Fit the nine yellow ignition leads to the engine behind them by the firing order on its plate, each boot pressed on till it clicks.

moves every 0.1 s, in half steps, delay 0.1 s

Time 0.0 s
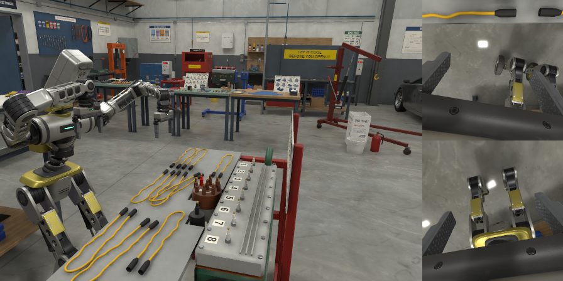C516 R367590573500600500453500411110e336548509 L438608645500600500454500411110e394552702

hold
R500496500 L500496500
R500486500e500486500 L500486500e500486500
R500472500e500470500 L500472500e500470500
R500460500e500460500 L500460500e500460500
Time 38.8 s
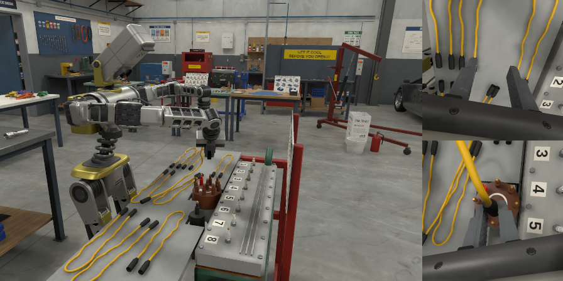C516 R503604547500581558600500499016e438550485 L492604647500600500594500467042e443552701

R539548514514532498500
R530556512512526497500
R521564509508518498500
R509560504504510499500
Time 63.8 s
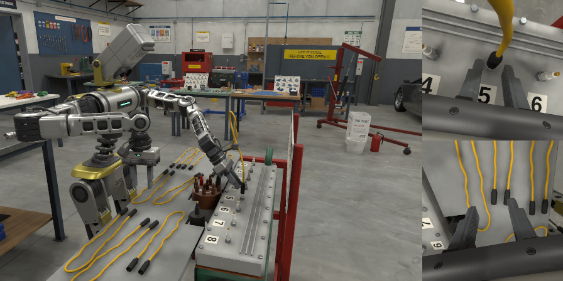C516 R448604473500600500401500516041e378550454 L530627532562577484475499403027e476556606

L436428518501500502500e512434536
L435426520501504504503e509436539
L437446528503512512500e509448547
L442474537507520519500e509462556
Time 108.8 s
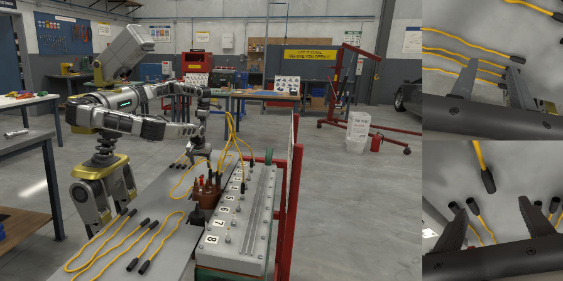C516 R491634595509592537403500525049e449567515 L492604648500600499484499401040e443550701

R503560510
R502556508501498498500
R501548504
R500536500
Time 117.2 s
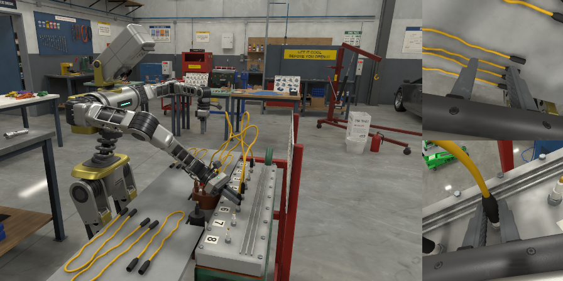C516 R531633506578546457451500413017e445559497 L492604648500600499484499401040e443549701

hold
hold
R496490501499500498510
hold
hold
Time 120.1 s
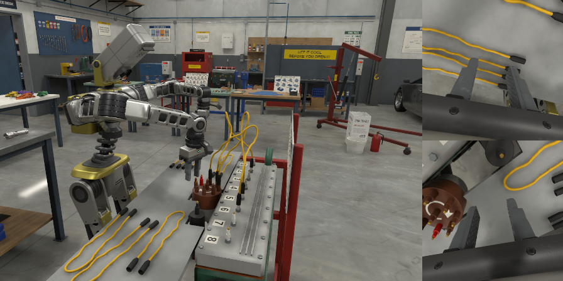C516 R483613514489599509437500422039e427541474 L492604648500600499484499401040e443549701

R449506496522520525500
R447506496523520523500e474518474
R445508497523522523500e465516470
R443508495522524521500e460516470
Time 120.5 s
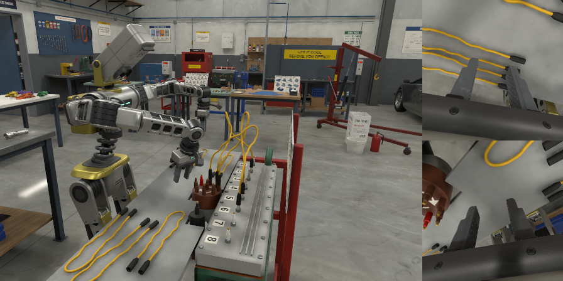C516 R472615513474592528427500432039e421545469 L492604648500600499484499401040e443549701

R445508495524524518500
R445506495523524516503
R443508495523526516500
R443508495523528514500
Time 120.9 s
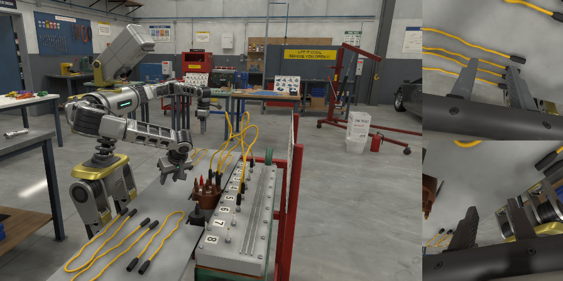C516 R459616512469582549415500447042e409550461 L492604648500600499484499401040e443550701

R443508495522530511500
R438510494521530509506
R436510495519532507500
R436510495516534506506
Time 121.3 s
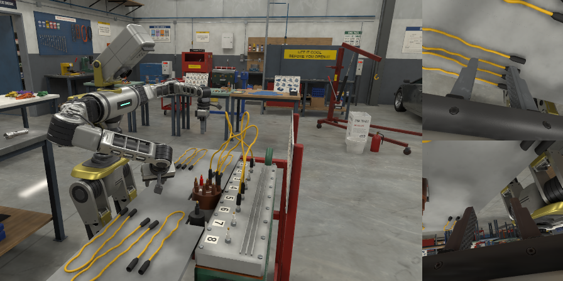C516 R446618510477570568405500467048e391554455 L492604648500600499484499401040e442550701

R436512493511536503500
R436512493506538500508
R436512493502538501500
R438514492500538500507
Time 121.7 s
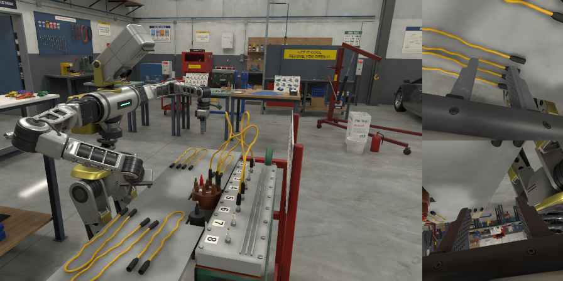C516 R432621509496565576400500495062e366556455 L492604648500600499484499401040e443550701

R440520494500536500500
R443526495500534500500
R461538494500524500500
R480546495500512500500
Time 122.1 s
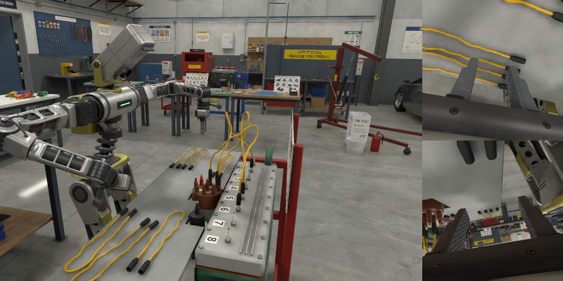C516 R420626508516565575402500521069e347556460 L492604648500600499484499401040e443550701

R493534498501504502500
hold
R498502501500500500500
hold
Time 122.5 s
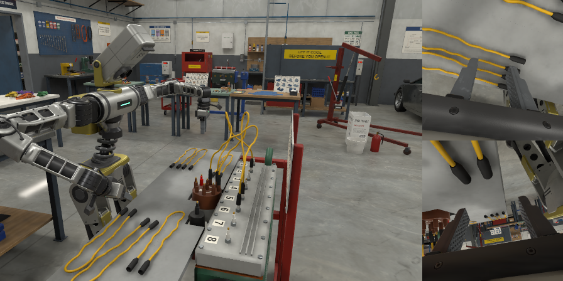C516 R418631508519564574403500525069e348556460 L492604648500600499484499401040e443550701

R500500500
R502504499500500500479
R504524507498500501500
R504546513498500501469
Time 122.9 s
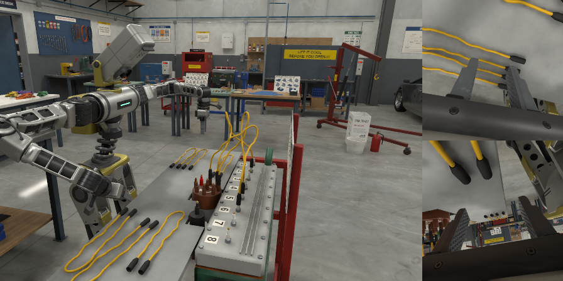C516 R418632508519564574403500525049e350556459 L492604648500600499484499401040e443550701

R504556513498500501500
R505556511498500501500
R502548508
R501538502
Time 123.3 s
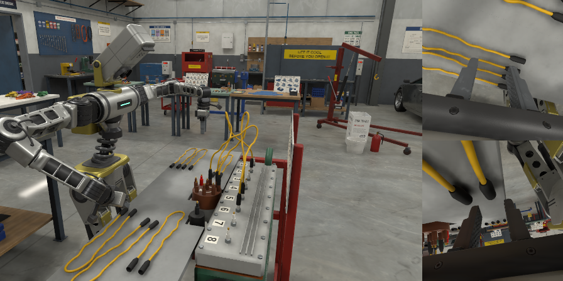C516 R419644511518565573403500524032e360558456 L492604648500600499484499401040e442550701

R500520500
R500506500
hold
R500500500500500500468
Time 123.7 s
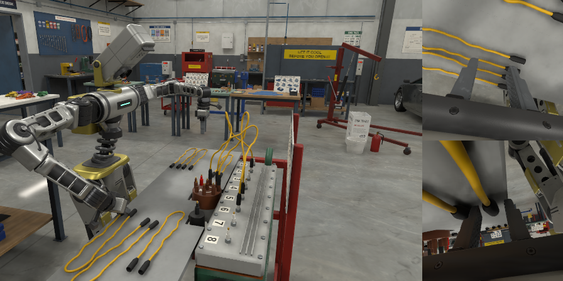C516 R419648511518565573403500524032e362559456 L492604648500600499484499401040e443550701

hold
hold
hold
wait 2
R502472499
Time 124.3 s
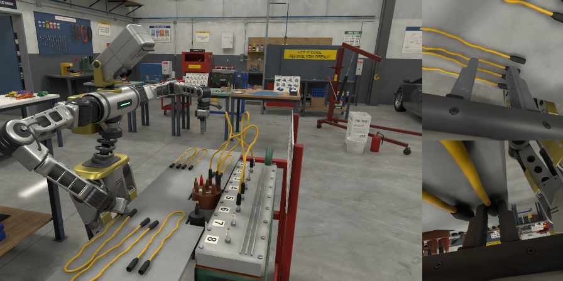C516 R419648511518565573403500524016e362559456 L492604648500600499484499401040e443550701

R504442499498500501500
R512430499488496503500
R527432499479492506500
R538448496471492506500
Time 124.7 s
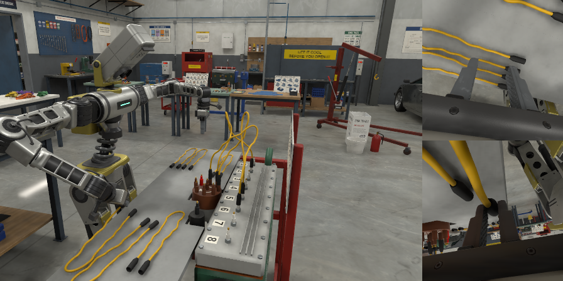C516 R421636510516570570403500523016e355557457 L492604648500600499484499401040e442550701

R542464494467492507500
R546470493464490506500
R546472493464490506500
R546472493464492506500
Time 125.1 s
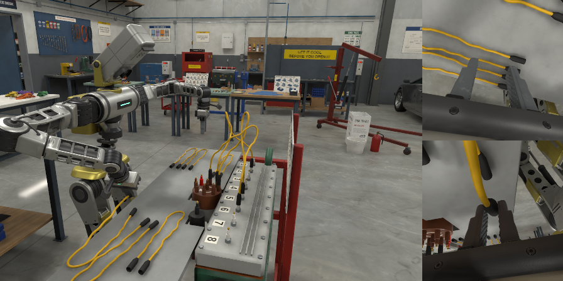C516 R431628509508586551401500515016e365556455 L492604648500600499484499401040e443550701

R546470493464492504500
R544470494464490504500
R544470494464490504500
R546472493463490502500
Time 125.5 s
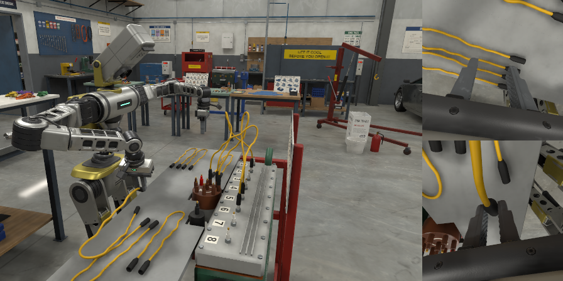C516 R440621508502596526400500508016e382554454 L492604648500600499484499401040e443550701

R546470493463490502500
R544470494463490502500
R544472494465488500500
R541474499465486500500
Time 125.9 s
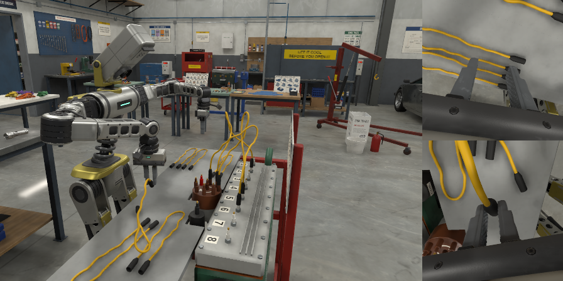C516 R450615506500600499400500501016e401550458 L492604648500600499484499401040e443550701

R538476502466482499500
R535480505468480497500e564466534
R531484508472476495500
R526486511474472495500
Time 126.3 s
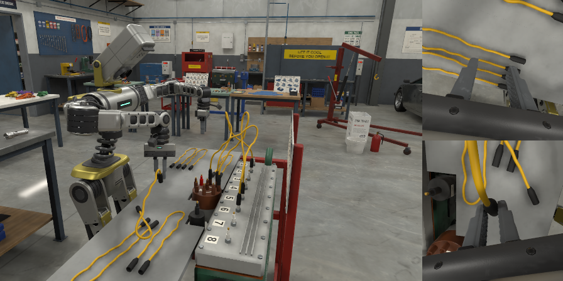C516 R458610507504597475401500487016e415543465 L492604648500600499484499401040e443550701

R521492515476470496500
R516496518480468495500
R512498521484468494500
R511500524488466493500
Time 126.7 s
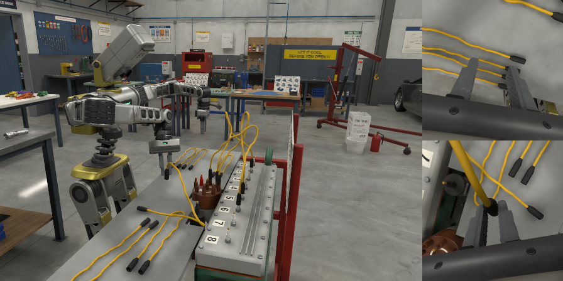C516 R462609510514591461406500465016e422541470 L492604648500600499484499401040e443550701

R509504526488464493500
R512506530490464493500
R517504531490464493500
R522504535492464492500
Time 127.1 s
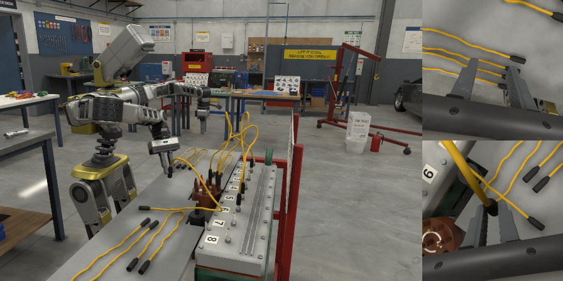C516 R465609516529587460419500441016e426541474 L492604648500600499484499401040e443550701

R528504540492464492500
R535504544494464493500
R543504548494464493500
R550506552495464491500
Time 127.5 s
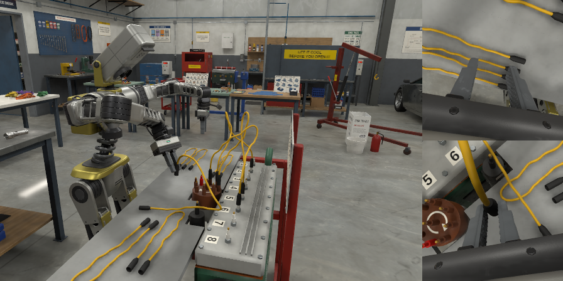C516 R472610525544582465438500422016e432541479 L492604648500600499484499401040e443550701

R557506557495464491500
R563504561496462493500
R565508561498464492500
R566524550498468494500
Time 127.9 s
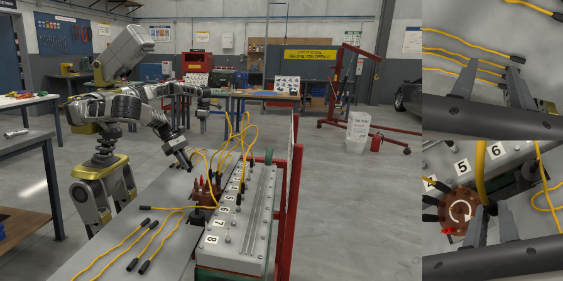C516 R484611538557579476461500408016e438542487 L492604648500600499484499401040e443550701

R564542536498474494500
R560548514
R555544495
R548530487500498500500
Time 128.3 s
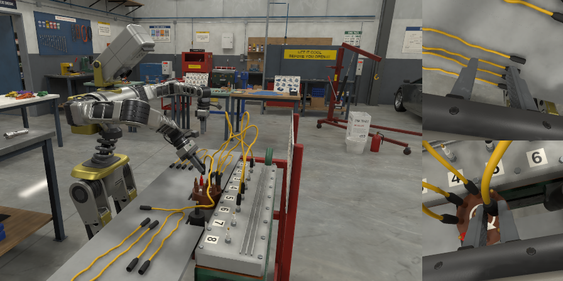C516 R498620544562577484475500403016e442549491 L492604648500600499484499401040e443550701

R542516488
R525506493
R508502498
hold
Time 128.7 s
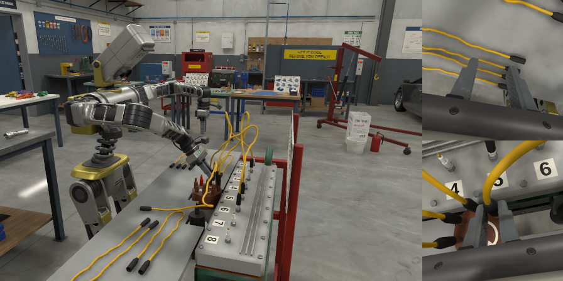C516 R505623542562577484476500403016e442550492 L492604648500600499484499401040e443550701

hold
hold
hold
hold
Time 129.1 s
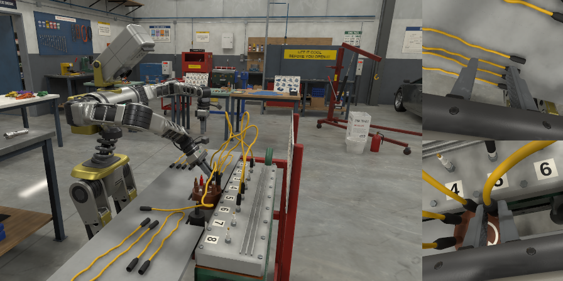C516 R505623542562577484476500403016e442550492 L492604648500600499484499401040e443550701

hold
hold
hold
hold
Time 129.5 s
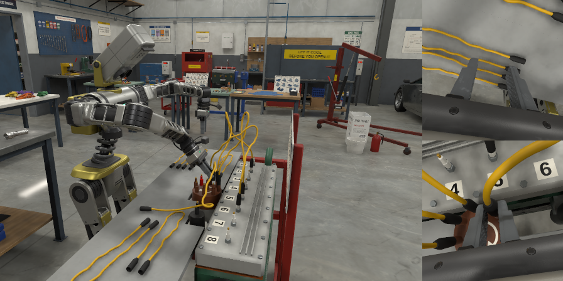C516 R505623542562577484476500403016e442550492 L492604648500600499484499401040e443550701

R500508500
R500518500502500499500
R500520500
R502518499
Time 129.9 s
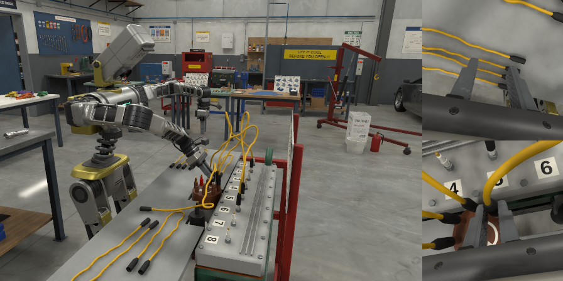C516 R505626542563577485476501403016e442552492 L492604648500600499484499401040e443550701

R500518500
R498518501
R500514500
R498516501
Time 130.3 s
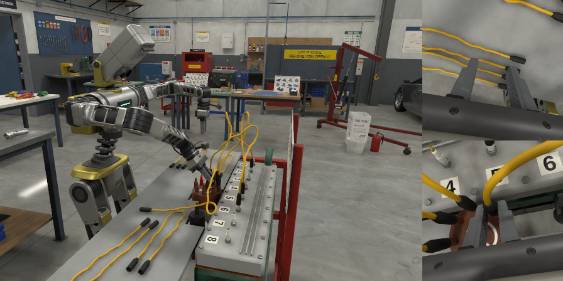C516 R505629542563576485476501403016e443554492 L492604648500600499484499401040e443550701

hold
hold
hold
R498522501
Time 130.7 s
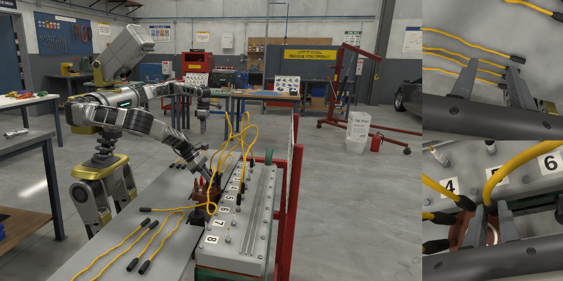C516 R505630542564576485476501403016e443555492 L492604648500600499484499401040e443550701

R498536501 L500500500
R496540501
R496544499
R496546499
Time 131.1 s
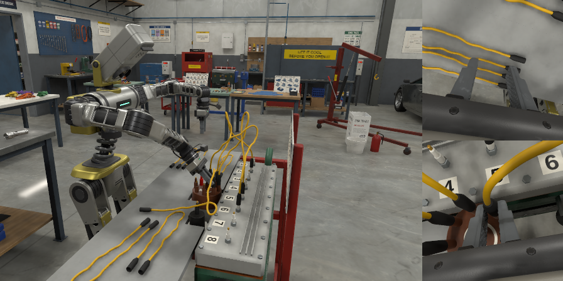C516 R506631542566574484476501403016e443557493 L491604648500600499484499401040e442550701

R496548499
hold
R496540501
R496528501
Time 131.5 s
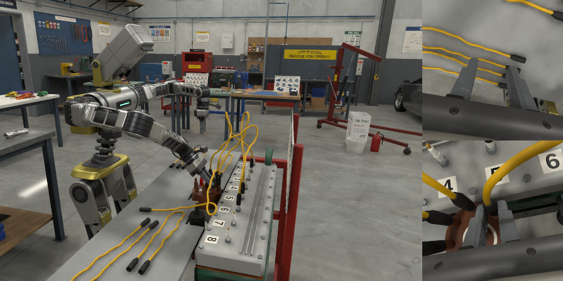C516 R506632542566574484476501403016e443557493 L491604648500600499484499401040e442550701

R496514501
R496502501
R496494501
R496492501
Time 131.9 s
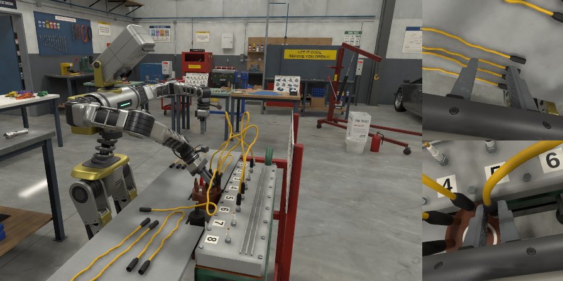C516 R506632542563576485476501403016e443556493 L492604648500600499484499401040e442550701

hold
hold
hold
R496492501500500500511
hold
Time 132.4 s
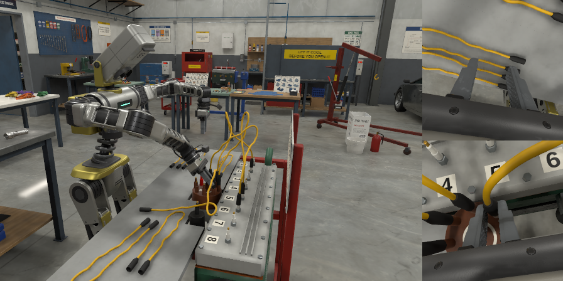C516 R506632542563576485476501403026e443556493 L492604648500600499484499401040e442550701

hold
hold
R498498501
R482482503
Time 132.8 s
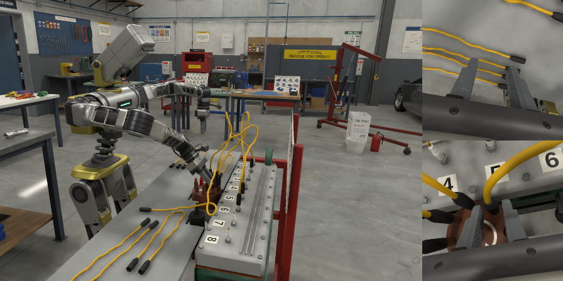C516 R505631542563576485476501403027e443555492 L492604648500600499484499401040e442550701

R467466507498502501500
R456448512
R447434511
R439432496501508502500
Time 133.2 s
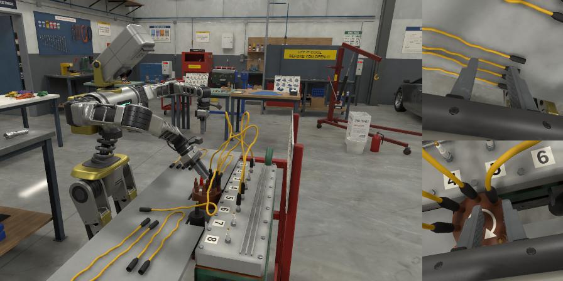C516 R496620544563576484475500403027e441549490 L492604648500600499484499401040e442550701

R434440479501518504500
R435462460502528506500
R439482444502534508500
R443494439505536509500
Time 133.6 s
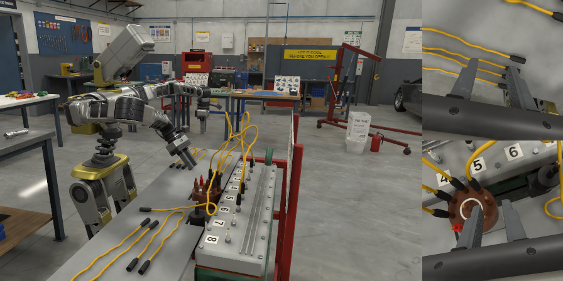C516 R480611535555579473455500411027e436543484 L492604648500600499484499401040e442550701

R444498441505534511504
R449502450509524518500
R454506463515514525507
R462510475518504528500
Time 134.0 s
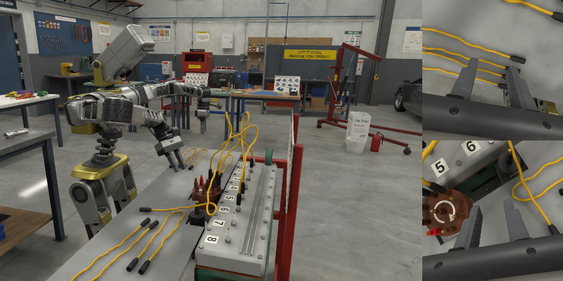C516 R470612525538589473442500419034e428543475 L492604648500600499484499401040e442550701

R470512483519494530503
R474512489521492530500
R475512491521492530500
R475512491519492530500
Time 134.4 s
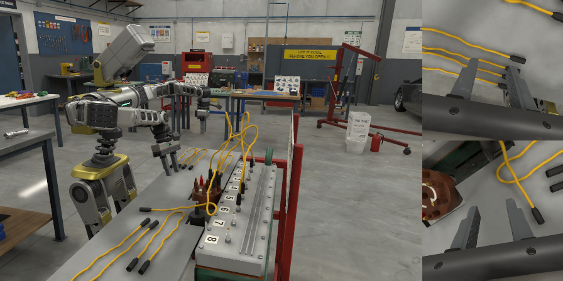C516 R465614523521597487446500416037e420545468 L492604648500600499484499401040e442550701

R476512488517490531503
R474510489517490531500
R474508489517492533500e484508488
R474508489517492533500e490504493
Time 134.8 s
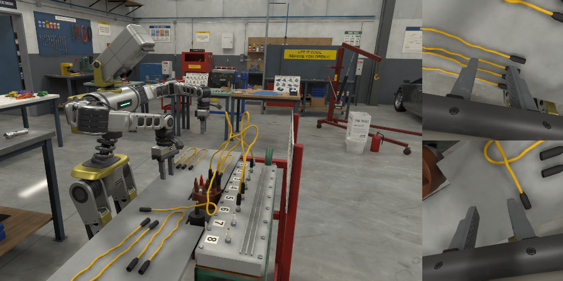C516 R459616520498600501452500412040e415547465 L492604648500600499484499401040e442550701

R474510489517492533500
R474510489517492531500
R474508489515492531505
R474510489515490533500
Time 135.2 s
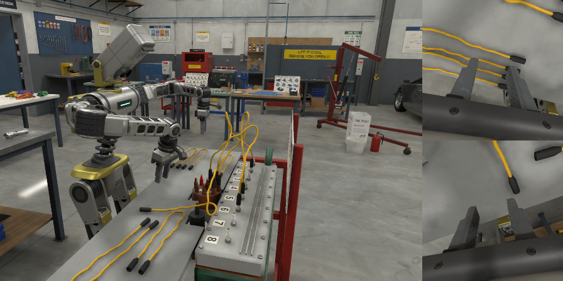C516 R453618518474596512457500410045e415550464 L492604648500600499484499401040e442550701

R474510489514490534506
R474512489514492534500
R474512489513492532509
R474514489512490534500
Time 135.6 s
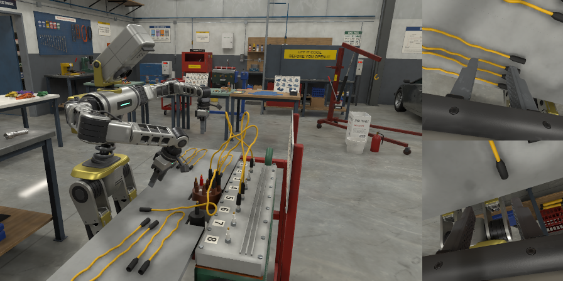C516 R448620515451585520464501407060e417554465 L492604648500600499484499401040e442550701

R473516487512490534509
R476522488511492532500
R476530488509492531500
R483540492506494521500e522526519
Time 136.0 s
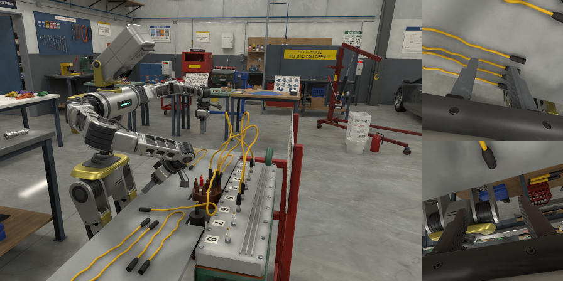C516 R442625513430568522470500405069e422561469 L492604648500600499484499401040e442550701

R493546496503498512500
R498530499
R498512499
hold
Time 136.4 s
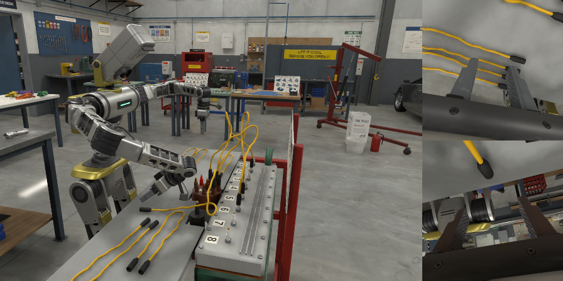C516 R441631512426564522471500404069e424564471 L492604648500600499484499401040e442550701

R500500500
R500504500499498498479
R492524502498496494500
R485546504497494488475
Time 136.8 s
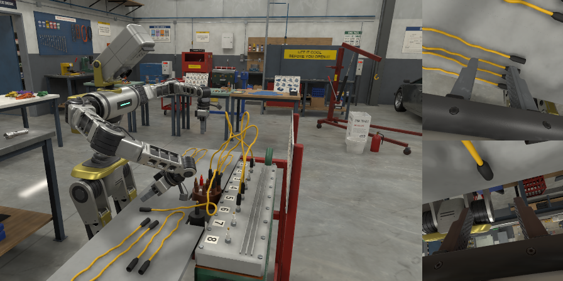C516 R441633512427566521472500404048e423565471 L492604648500600499484499401040e442550701

R483558505497494488500
R487556506497494490500
R493548504498496494500
R498536501499498496500
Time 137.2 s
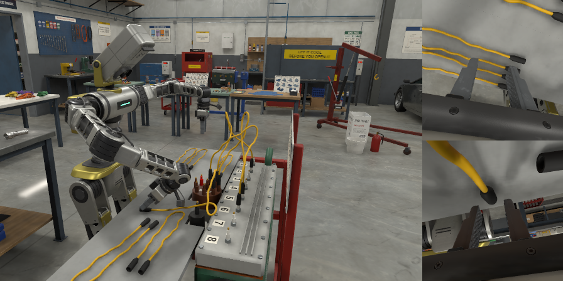C516 R438645513431571517476500403032e423569471 L492604648500600499484499401040e442550701

R499522498
hold
R500500500
R500498500500500500468
